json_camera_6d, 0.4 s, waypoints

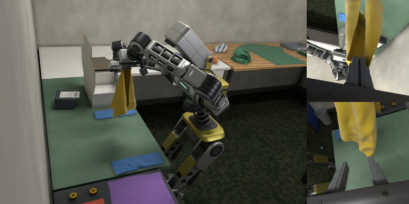R -163 -96 1354, 14 98 -17, -94 7 -34, 40. L -115 -154 1125, -34 30 89, -92 10 -38, 2. Base. Camera 895, 11 -86 -50
{"right": {"position": [-0.163, -0.096, 1.354], "rotation": [0.321, -0.209, -0.924, -0.937, 0.069, -0.342], "gripper": 0.040}, "left": {"position": [-0.115, -0.154, 1.125], "rotation": [0.201, 0.950, -0.240, -0.920, 0.099, -0.378], "gripper": 0.002}, "base": [0.000, 0.000, 0.000]}

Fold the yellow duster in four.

{"right": {"position": [-0.161, -0.076, 1.356], "rotation": [0.262, -0.468, -0.844, -0.945, 0.052, -0.322], "gripper": 0.045}, "left": {"position": [-0.111, -0.161, 1.106], "rotation": [0.198, 0.954, -0.226, -0.920, 0.101, -0.380], "gripper": 0.003}, "base": [0.000, 0.000, 0.000]}
